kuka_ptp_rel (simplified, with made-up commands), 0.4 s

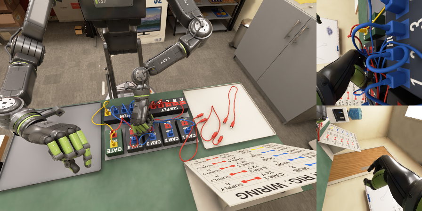R joints 55 22 -34 54 117 -40 -118, 733 -122 246, 81 34 -48, -1 82 57, 13, tips 15 27 124, 15 67 125, 6 43 74, -10 41 66, -22 39 59. L joints 67 21 -96 86 17 -61 32, 585 66 54, 41 45 -79, -72 70 3, 12, tips 17 -28 107, 18 -66 108, 6 -43 75, -10 -40 66, -21 -39 59. Torso joints 430. Base. Camera 848 23 625, -54 16 -82, 21 98 5

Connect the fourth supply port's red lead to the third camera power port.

R: GRIP(13.0)
L: PTP_REL {A1 0.00, A2 -0.48, A3 -2.26, A4 0.16, A5 -3.68, A6 -0.24, A7 0.10}
L: GRIP(11.6)
